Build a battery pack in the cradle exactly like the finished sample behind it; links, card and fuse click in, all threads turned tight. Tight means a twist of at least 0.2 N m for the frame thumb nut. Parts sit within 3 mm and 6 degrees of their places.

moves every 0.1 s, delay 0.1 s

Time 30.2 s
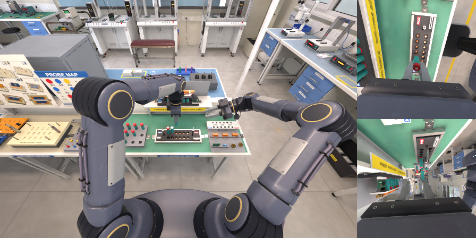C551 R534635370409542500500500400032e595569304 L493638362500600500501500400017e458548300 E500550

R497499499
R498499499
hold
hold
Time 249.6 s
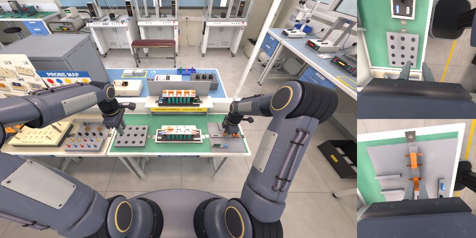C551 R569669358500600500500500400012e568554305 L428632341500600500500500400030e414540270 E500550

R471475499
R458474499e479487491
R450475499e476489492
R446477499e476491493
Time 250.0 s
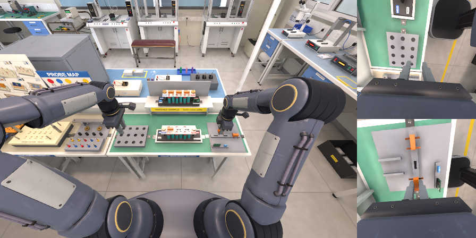C551 R556659359500600500500500400012e564549301 L428632341500600500500500400030e414540271 E500550

R445478499e477493495
R445481499e476495498
R445484500e475497500
R443489499
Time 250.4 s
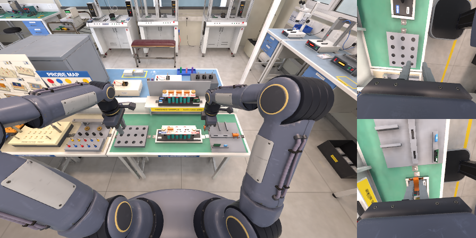C551 R534651358500600500500500400012e554545298 L428632341500600500500500400030e414540271 E500550

R442493499
R442497499
R444500499501500501500
R450503499
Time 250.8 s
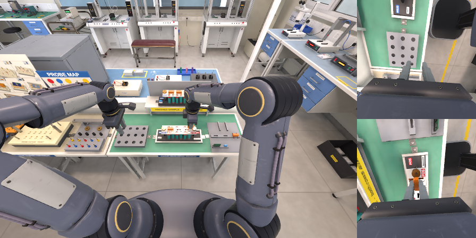C551 R507648358500600500500500400012e539547301 L428632341500600500500500400030e415540271 E500550

R463504499
R480502499
R493500499
hold
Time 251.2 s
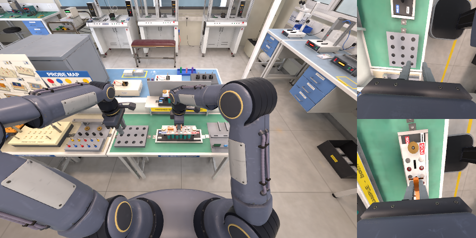C551 R497650358500600500500500400012e534549302 L428632341500600500500500400030e415540271 E500550

R501500499
hold
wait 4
R502499499
hold
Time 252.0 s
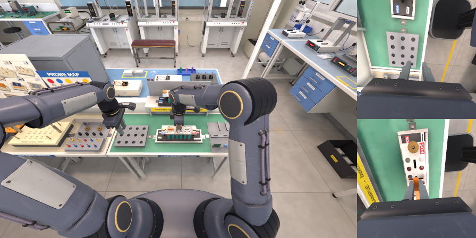C551 R497650358500600500500500400012e534549302 L428632341500600500500500400030e415540271 E500550

hold
hold
R501502499
R500505499
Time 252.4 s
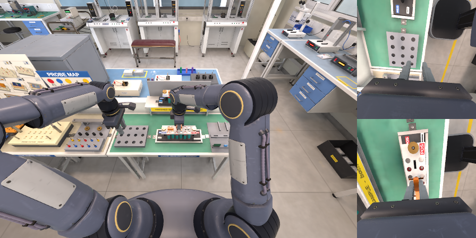C551 R497650358500600500500500400012e534549302 L428632341500600500500500400030e415540271 E500550

R500508499
R500509499
R500508499
R501505499
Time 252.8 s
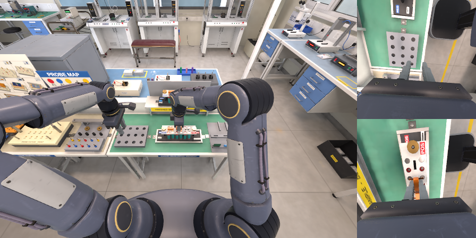C551 R497654358500600500500500400012e533551304 L428632341500600500500500400030e415540271 E500550

hold
R501500499
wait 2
R501501499
R501502499
R501505499
R501508499
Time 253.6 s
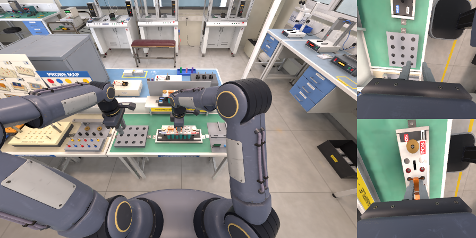C551 R497655358500600500500500400012e533551304 L428632341500600500500500400030e415540271 E500550

R501509499
R501510499
hold
hold
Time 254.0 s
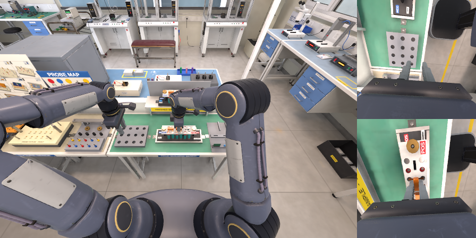C551 R497655359500600500500500400012e532551305 L428632341500600500500500400030e415540272 E500550

R501507499
R501503499
R501500499
R501497499500500500500
hold
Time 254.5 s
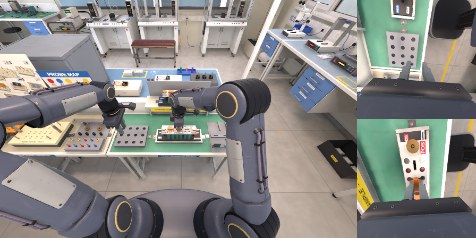C551 R497655358500600500500500400012e532551304 L428632341500600500501500400030e415540271 E500550

hold
R501499499
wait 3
R501499499500500500510
R501499499500500500509
hold
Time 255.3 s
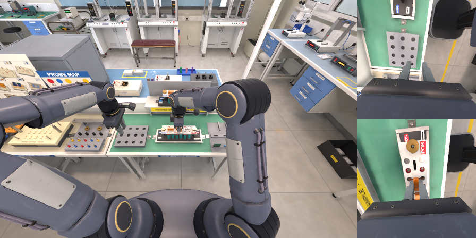C551 R497655358500600500500500400012e532551304 L428632341500600500500500400030e415540271 E500550

hold
hold
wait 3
R501492499
R502484499500500500504
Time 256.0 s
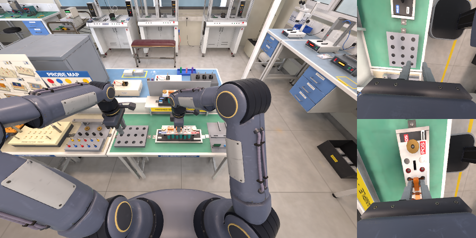C551 R497655358500600500500500400021e533551304 L428632341500600500500500400030e415540271 E500550

R507478499
R516478499
R533486499
R548496499
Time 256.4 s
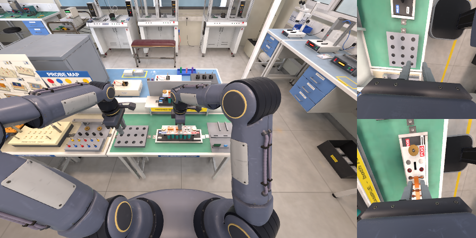C551 R501646358500600500500500400025e538547300 L428632341500600500500500400030e415540271 E500550

R557503499
R559504499
R557506499
R559507499
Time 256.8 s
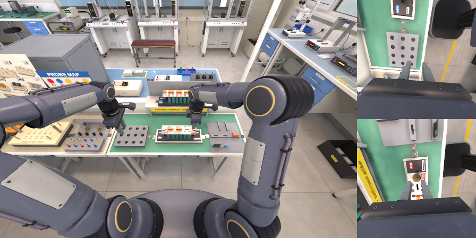C551 R523647358500600500500500400025e551545298 L428632341500600500500500400030e414540271 E500550

R558509499
R559511499
R556513499e520504500
R557513499e519505501
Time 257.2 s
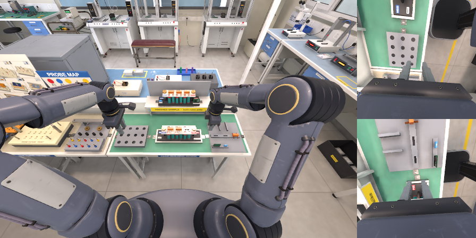C551 R547652359500600500500500400025e561546297 L428632341500600500500500400030e414540271 E500550

R556513499
R558513499
R557514499
R554516499
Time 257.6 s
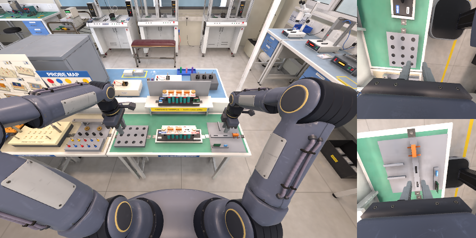C551 R567656359500600500500500400025e568548298 L428632341500600500500500400030e414540271 E500550

R540520499
R525522499
R511514499
R503504499
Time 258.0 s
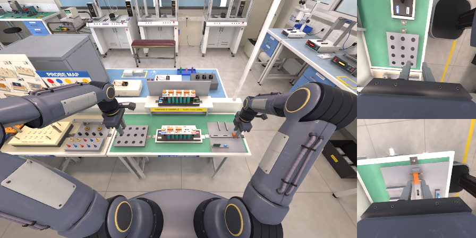C551 R584666358500600500500500400025e575554302 L428632341500600500500500400030e414540271 E500550

hold
hold
hold
hold
hold
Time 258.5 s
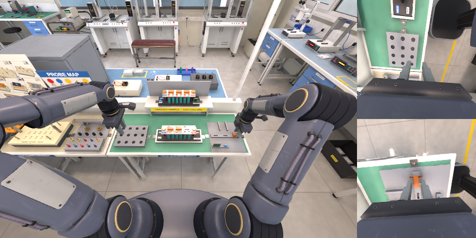C551 R585666359500600500500500400025e575554302 L428632341500600500500500400030e414540271 E500550

R499500499
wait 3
R499504499
R499508499
R499512499
R499511500
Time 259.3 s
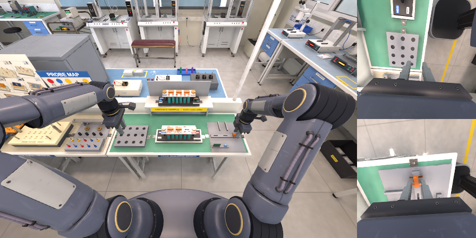C551 R584668359500600500500500400025e575555304 L428632341500600500500500400030e414540271 E500550

R499507499
hold
hold
R500499500500500500475
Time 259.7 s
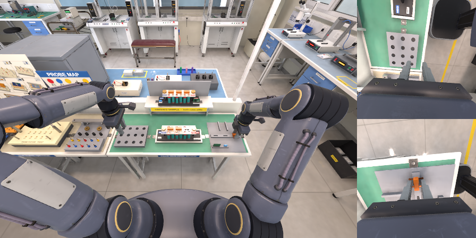C551 R584671359500600500500500400025e575556304 L428632341500600500500500400030e414540271 E500550

hold
hold
hold
hold
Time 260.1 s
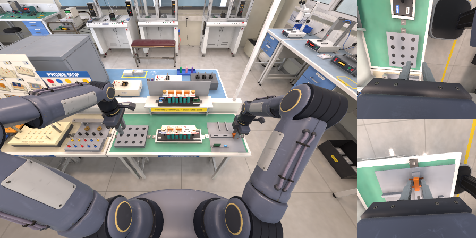C551 R584671359500600500500500400018e575556305 L428632341500600500500500400030e414540271 E500550

R500499499
hold
hold
R500493499
R498486499
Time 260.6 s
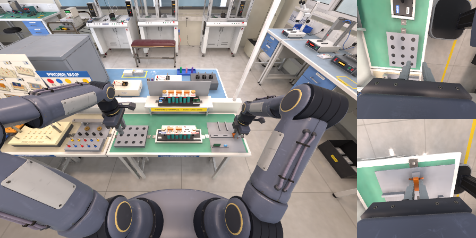C551 R584670359500600500500500400012e575556304 L428632341500600500500500400030e414540271 E500550

R489480499
R477478499
R463479499
R454482500
